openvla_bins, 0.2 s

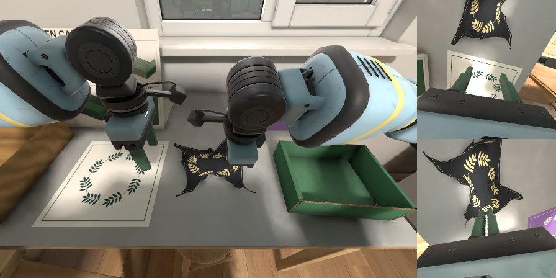R 60 43 391, 0 48 88, 0 -88 48, 7. L -136 30 359, 0 71 71, 2 71 -71, 60. Base. Head 0 46. Camera 1153, 0 -70 -72

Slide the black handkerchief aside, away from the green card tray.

113 133 143 144 127 127 0 128 128 128 128 128 128 140 128 128 128 128 128
